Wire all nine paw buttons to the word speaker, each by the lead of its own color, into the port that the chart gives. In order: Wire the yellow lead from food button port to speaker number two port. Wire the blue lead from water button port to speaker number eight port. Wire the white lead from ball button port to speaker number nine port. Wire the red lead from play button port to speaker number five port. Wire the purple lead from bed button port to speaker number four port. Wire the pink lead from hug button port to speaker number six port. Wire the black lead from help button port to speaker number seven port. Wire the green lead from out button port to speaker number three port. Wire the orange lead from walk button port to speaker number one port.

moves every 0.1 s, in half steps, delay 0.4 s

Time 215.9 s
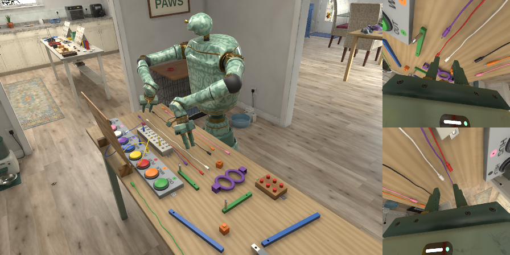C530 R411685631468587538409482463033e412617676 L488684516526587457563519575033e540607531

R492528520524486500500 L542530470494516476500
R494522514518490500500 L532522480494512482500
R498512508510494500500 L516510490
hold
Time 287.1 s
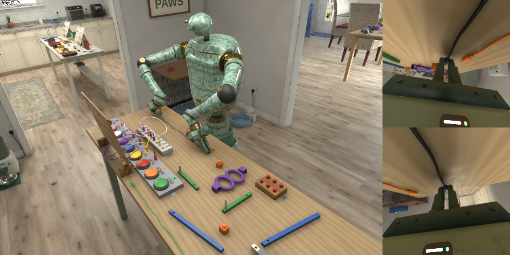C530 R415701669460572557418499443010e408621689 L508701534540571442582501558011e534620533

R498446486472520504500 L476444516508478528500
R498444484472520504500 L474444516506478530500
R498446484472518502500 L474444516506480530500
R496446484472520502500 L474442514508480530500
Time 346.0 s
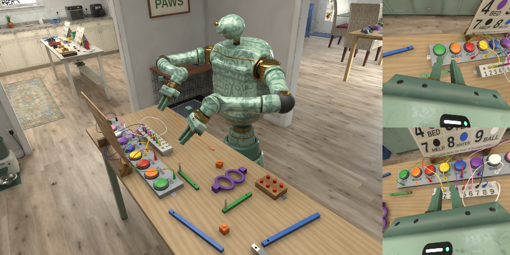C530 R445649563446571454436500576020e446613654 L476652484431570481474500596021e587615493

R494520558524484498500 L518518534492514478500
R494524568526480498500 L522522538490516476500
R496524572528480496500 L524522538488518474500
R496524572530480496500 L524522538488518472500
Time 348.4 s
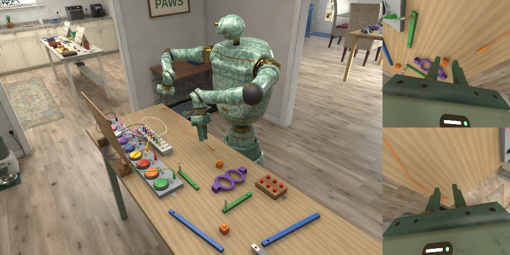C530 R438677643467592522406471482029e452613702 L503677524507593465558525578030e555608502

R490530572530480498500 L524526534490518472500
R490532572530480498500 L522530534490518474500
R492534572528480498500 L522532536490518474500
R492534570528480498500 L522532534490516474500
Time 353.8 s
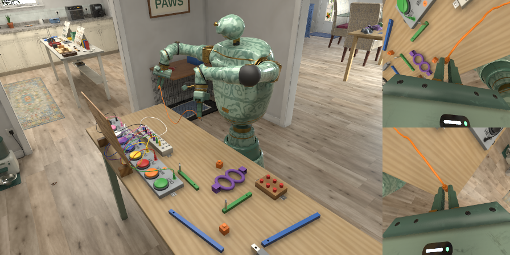C530 R435650650468595497406468513010e466606723 L498651541486594470520532593011e554588505

R478496394476516502500 L462496426506484526500
R476500390476514502500 L464500430506486522500
R476502388476514502500 L468502436506486520500
R476502390478514504500 L472502438504488518500
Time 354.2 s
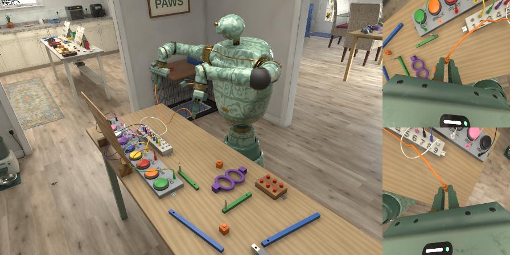C530 R431644631465592481410472534010e456603710 L489644527468591473494527596011e566594498

R476504390478514504500 L472502438504488518500
R474502388476514502500 L470502440504488518500
R474502390476514502500 L472504440504488518500
R474502390476514504500 L472502440504488518500
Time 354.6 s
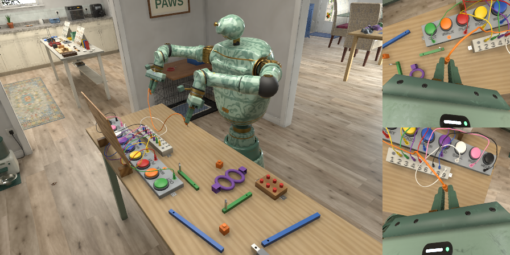C530 R426644607461587471415479548010e448604692 L481644512457586473480520596011e571600495

R476502390478514504500e496512412 L472502440504488518500
R476502388478514504500e502512410 L468502436504488518500
R476502390478514504500e508516408 L464504434504488518500
R478504390480512502500 L448504442504488518500
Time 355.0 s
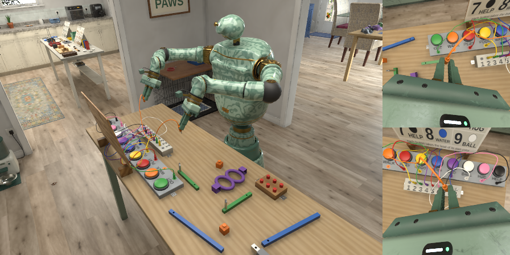C530 R420644585457582462420486559010e445606678 L475645500450582472470514594011e573604495

R484506390484510502500 L432506458504488518500
R490508392 L416508486502492512500
R500514398496502504500 L410514514500496506500
R524528426 L428536538e430512534
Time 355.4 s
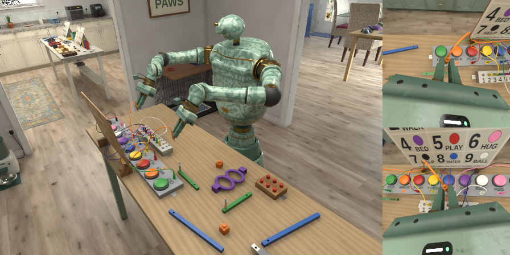C530 R415645561452575455428495569010e445609658 L468645486442576470460506591011e572608495

R550544460498502502500 L454558550498502502500
R570556498 L484564548
R580562524500502500500e492528522 L508562540
R584566536500504500500e492528526 L516560538500504500500
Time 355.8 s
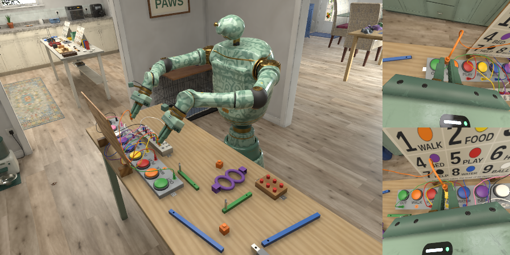C530 R412647537449572452431500573010e452612634 L451647481438572468454500589011e558612500

R584566540502504500500 L518562536
R578568538 L520570534
R572570534502502500500 L518574534500502500500
R556570526 L514576528
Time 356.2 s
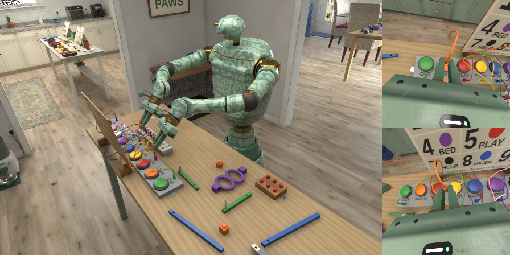C530 R428660535447570452433500574010e454619634 L447662491437571468455500589011e554619503

R540570520500502500500e510538500 L512574522
R524556512 L508558514500502500500
R514538506 L504538508
R508522504 L504520504
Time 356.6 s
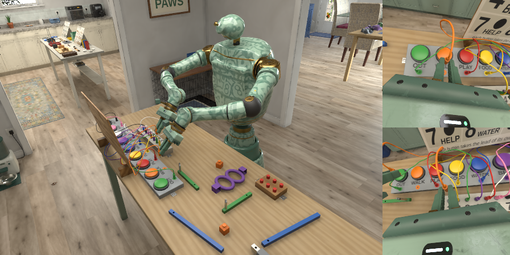C530 R443673541446570453434500575010e454626636 L450675497436571469456500590011e556625503

R506510504 L502510502
R502504502
hold
hold
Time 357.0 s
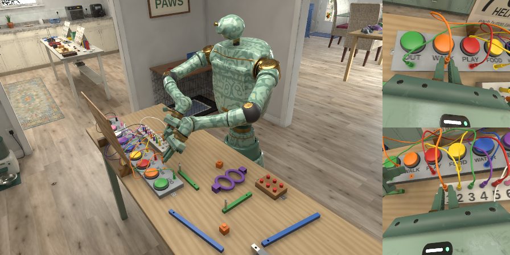C530 R449686544446570454435500576010e456633636 L451689500436571470457500590011e556633505

hold
hold
hold
hold
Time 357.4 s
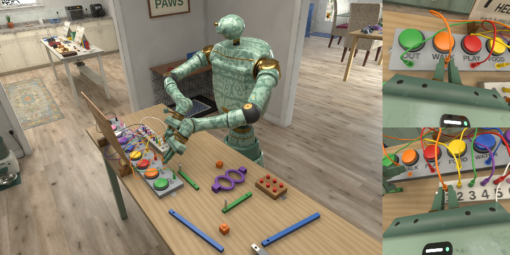C530 R449687544446570454435500576010e456634636 L452690501436571470457500590011e556633506

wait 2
R496502496 L502502500
R490508492 L502504500
R488510492 L502506500
R488510492 L502506500
R494512496 L502508500
R498512500 L502512500e496500502
R500514500 L502514502
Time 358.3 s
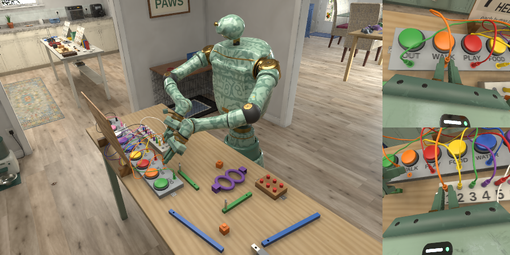C530 R448688543446570454435500576010e457634635 L452691500436571470457500590011e556634506

R502514500 L500514502
R502514500 L500516500
R502518502 L500516500
R502522502 L502520500
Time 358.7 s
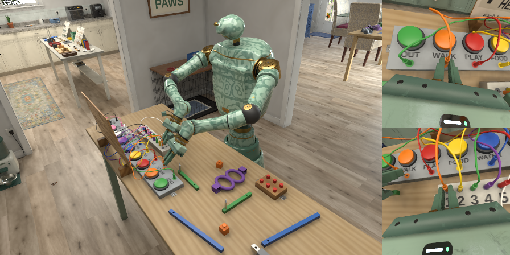C530 R446691542446570454435500576010e458636635 L452693500436571470457500590011e556634506

R502522502 L502522500
R502520502 L500522500
L500516500
hold
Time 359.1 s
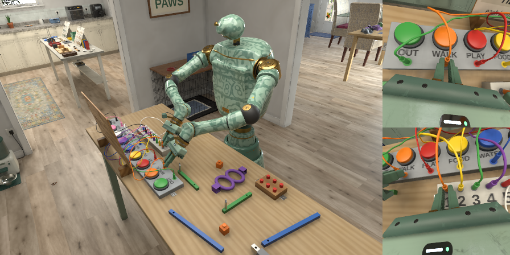C530 R446694542445570453435500576010e458637635 L452696500436571470457500590011e555635507

hold
R502504502 L502506500
R502500502504500496514e496490498 L502500500502500498515
R502498502502500498511 L502498500502500498510
hold
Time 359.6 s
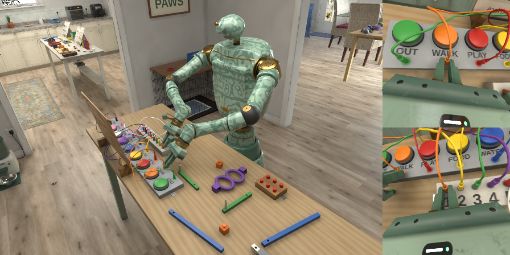C530 R446695542445569453435500576010e459638635 L452697500435570469457500590011e556637508

hold
R502498502 L502498502
R508490508 L512490506
R518476516 L522476510
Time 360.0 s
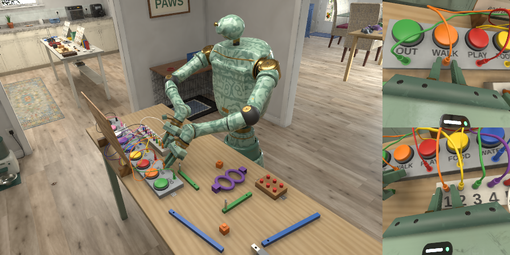C530 R446695542446570454435500576021e458637634 L452697500436571470457500590021e556637507

R526450522 L530452516
R532430526502500500512e480470514 L536430518500500500512e532464472
R536420530e480464512 L542420522
R540420532500502500535e484466512 L546420526500500498532
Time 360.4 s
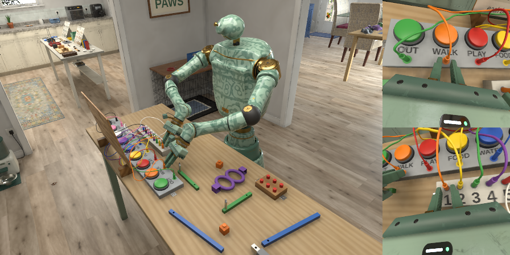C530 R448693544446570454435500576021e458637636 L454695502436571470457500590021e558635505

R546422534e486466508 L548422532
R550426538502500500531 L552424536500500500532
R554430540 L554430538
R554430538500500500520 L554432540500500498520
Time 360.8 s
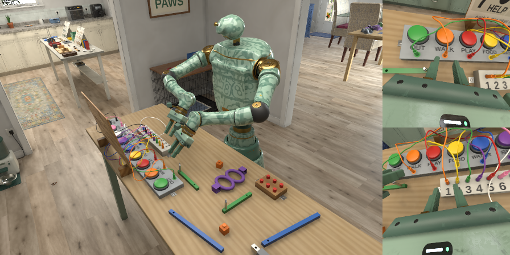C530 R455679549446570454435500576047e454632639 L462681505436570470457500590047e564630500

R544444532500502500500 L544444534
R532458524 L532458524
R518478512 L518478512
R508494504502500500500
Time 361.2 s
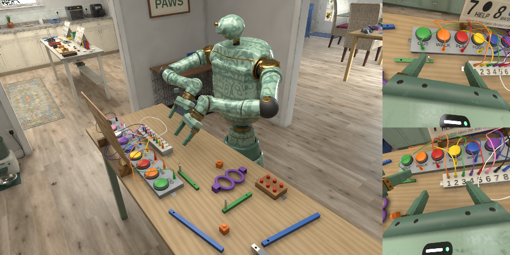C530 R466663557446570454435500576106e452625640 L474665513436570470457500591107e572622496

hold
R500498500
L500498502
hold
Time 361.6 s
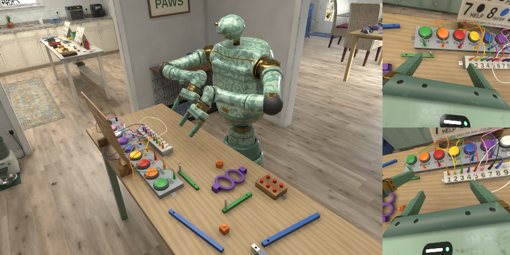C530 R472655561446570454435500576110e451619638 L480658518436571470457500590110e576618494

hold
hold
hold
hold
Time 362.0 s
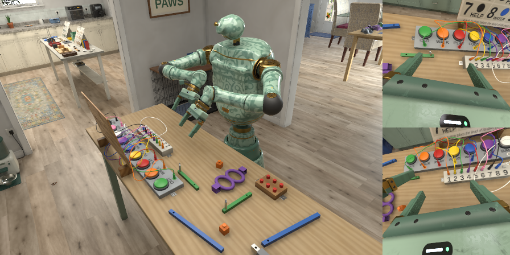C530 R472655561446571454435499576110e451619638 L480657518436571470457500590110e575618494

hold
hold
hold
hold
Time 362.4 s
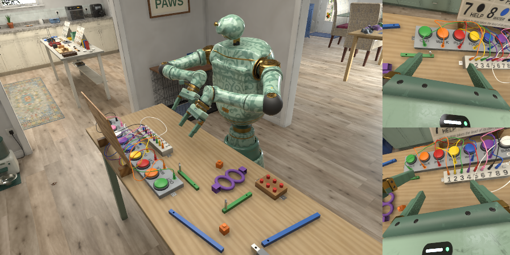C530 R472655561446571454435499576110e451619638 L480657518436571470457500590110e575618494

hold
hold
hold
hold
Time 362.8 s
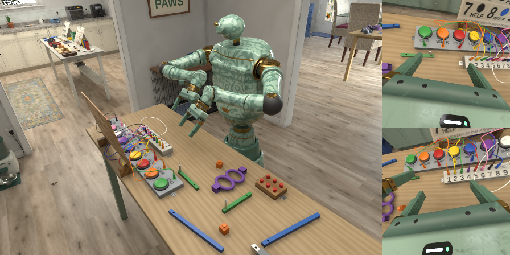C530 R472655561446571454435499576110e451619638 L480657518436571470457500590110e575618494

done
